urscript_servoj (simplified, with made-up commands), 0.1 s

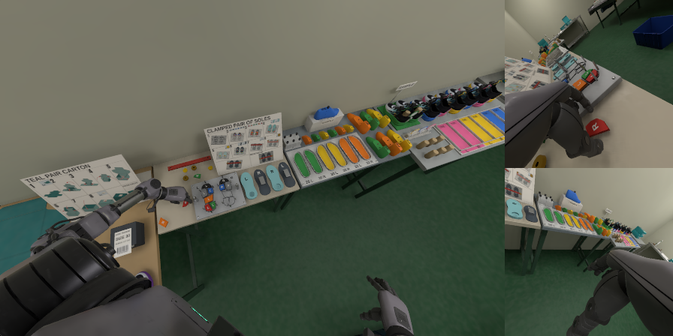R joints -51 58 134 2 -45 57, 296 -373 251, 0 0 -100, 100 0 0, 96, tips 15 -12 123, 26 105 124, 5 106 125, -16 106 122, -40 102 103. L joints -27 46 79 97 -45 -89, 218 482 28, 0 0 -100, -66 75 0, 32, tips 15 -13 125, 23 -79 126, 5 -43 74, -11 -40 66, -27 -38 59. Torso joints 657. Base. Head 32 64. Camera 213 33 949, 37 23 -90, 53 -85 0
right: servoj([-0.8928, 1.0188, 2.3310, 0.0393, -0.7774, 0.9905])
right: rq_move(0)
right: set_thumb([0.015, -0.012, 0.123])
right: set_index([0.026, 0.105, 0.124])
right: set_middle([0.005, 0.106, 0.125])
right: set_ring([-0.016, 0.106, 0.122])
right: set_little([-0.040, 0.102, 0.103])
left: servoj([-0.4709, 0.7965, 1.3767, 1.6995, -0.7845, -1.5615])
left: rq_move(169)
left: set_thumb([0.015, -0.013, 0.125])
left: set_index([0.023, -0.079, 0.126])
left: set_middle([0.005, -0.043, 0.074])
left: set_ring([-0.011, -0.040, 0.066])
left: set_little([-0.027, -0.038, 0.059])
set_torso([0.657])
set_base([0.000, 0.000, 0.0000])
set_head([0.5571, 1.1156])

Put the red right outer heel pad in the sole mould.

left: servoj([-0.4560, 0.7803, 1.3515, 1.6973, -0.7864, -1.5877])
left: rq_move(186)
left: set_thumb([0.015, -0.017, 0.125])
left: set_index([0.022, -0.073, 0.126])
set_base([0.000, 0.000, -0.0001])
